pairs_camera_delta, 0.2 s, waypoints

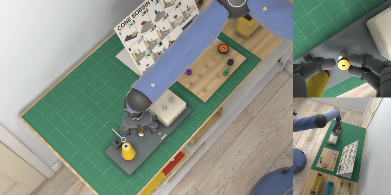R -28 137 1548, 6 43 90, 98 -21 3, 26, tips 0 -25 158, 15 23 159, -15 25 160. Base. Camera 2366, -6 -43 -90

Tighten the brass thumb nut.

position x=+4 y=-6 z=-7 rotation rx=+0.2 ry=-0.8 rz=+0.4 grip=+15 thumb thumb_x=+0 thumb_y=-10 thumb_z=+1 index index_x=+0 index_y=+11 index_z=+1 middle middle_x=+0 middle_y=+9 middle_z=+0 | base forward=+0 left=+0 turn_left=+0.0
